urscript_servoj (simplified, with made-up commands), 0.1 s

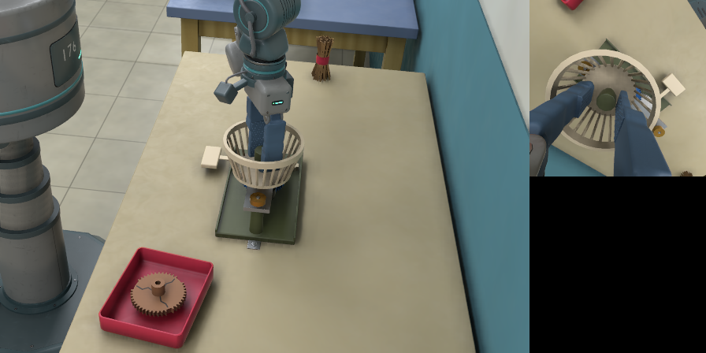R joints 24 52 94 0 33 -52, 567 -242 119, 0 0 -100, -47 88 0, 39. Torso joints 256. Camera 656 -1173 771, -7 80 -60, 99 12 5
servoj([0.4228, 0.9046, 1.6470, -0.0052, 0.5825, -0.9080])
rq_move(146)
set_torso([0.256])

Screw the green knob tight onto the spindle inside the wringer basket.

servoj([0.4375, 0.8992, 1.6583, -0.0004, 0.5770, -1.4501])
